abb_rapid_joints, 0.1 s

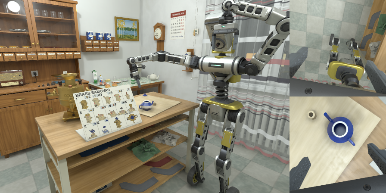R joints 113 61 -126 59 114 -98 -156, 430 -497 229, -25 15 -96, 51 86 0, 110. L joints 157 34 -111 95 145 -106 58, 307 148 528, 0 0 -100, 0 -100 0, 110. Torso joints 474. Base. Camera 1260 668 524, -58 -77 -27, -79 61 -1
T_ROB_R: MoveAbsJ [112.9,61.0,-125.9,58.6,114.5,-98.5,-156.4], vmax, fine, tool0;
T_ROB_R: g_MoveTo 110.0;
T_ROB_L: MoveAbsJ [157.4,34.2,-111.1,95.3,145.4,-105.9,58.5], vmax, fine, tool0;
T_ROB_L: g_MoveTo 110.0;
Set_torso [474.2];
Set_base [0.0,0.0,0.0];

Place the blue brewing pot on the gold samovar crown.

T_ROB_R: MoveAbsJ [102.8,59.3,-120.0,55.4,113.0,-94.0,-158.0], vmax, fine, tool0;
T_ROB_L: MoveAbsJ [157.3,34.3,-111.1,95.6,145.4,-105.7,58.6], vmax, fine, tool0;
Set_torso [475.6];
Set_base [0.3,0.0,0.0];
